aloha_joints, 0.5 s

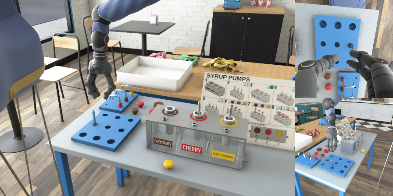R joints 86 37 -116 117 -63 -12 85, 574 -147 186, -6 6 -100, 14 99 5, 27, tips 0 -26 176, 15 24 178, -15 24 178. Torso joints 926. Base. Camera -485 -648 727, 87 23 -44, 24 -97 -2
[1.500, 0.651, -2.027, 2.051, -1.102, -0.211, 1.487, 0.18, 0.000, -0.026, 0.176, 0.015, 0.024, 0.178, -0.015, 0.024, 0.178, 0.926, 0.000, 0.000, 0.000]

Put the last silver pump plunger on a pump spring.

[1.427, 0.560, -2.034, 1.968, -1.059, -0.260, 1.491, 0.18, 0.000, -0.025, 0.176, 0.015, 0.025, 0.178, -0.015, 0.024, 0.177, 0.927, 0.000, 0.000, 0.000]
